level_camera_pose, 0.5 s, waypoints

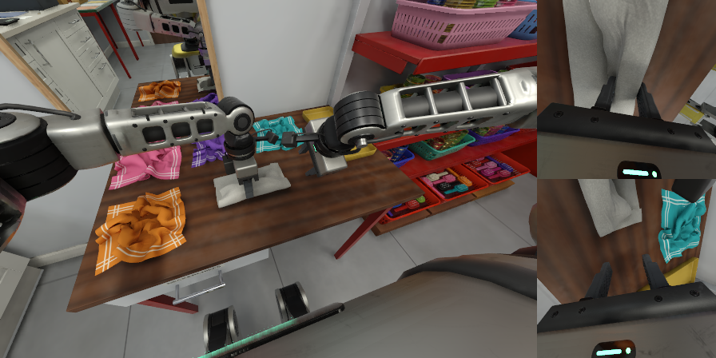R 101 330 335, -15 88 46, -27 -48 83, 51. L -58 399 299, 4 99 -11, 31 -11 -94, 35. Base. Head -17 50. Camera 1160, 0 77 64, 100 0 0
R525583334485588546473452583051 L485600325504599489531489406035 B500500500 E500500

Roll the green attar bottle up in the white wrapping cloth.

R510585326482583553475444579051 L485597327511594467530465411029
